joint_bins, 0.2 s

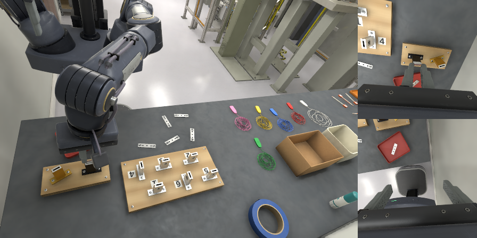R joints -27 17 -2 84 -18 88 28, 427 -127 318, 0 0 -100, 0 -100 0, 110. L joints -7 79 59 23 -68 96 36, 662 27 123, -4 -11 -99, 16 -98 10, 14. Torso joints 534. Camera 930 92 575, -60 31 -73, 24 95 20

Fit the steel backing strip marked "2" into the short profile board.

128 128 128 128 128 128 128 255 127 130 127 125 128 127 126 1 128
